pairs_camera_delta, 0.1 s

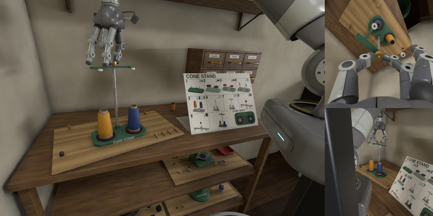R -191 -193 599, -7 92 38, -26 35 -90, 20, tips 0 -23 176, 30 94 176, 0 20 178, -30 98 176. Base. Camera 1170, 5 -92 -38

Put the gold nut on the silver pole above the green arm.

position x=+0 y=+2 z=+1 rotation rx=+0.2 ry=+0.2 rz=-0.6 grip=-15 thumb thumb_x=+0 thumb_y=+5 thumb_z=-2 index index_x=+0 index_y=+0 index_z=+0 middle middle_x=+0 middle_y=-8 middle_z=-2 ring ring_x=+0 ring_y=+0 ring_z=+0 | base forward=+0 left=+0 turn_left=+0.0
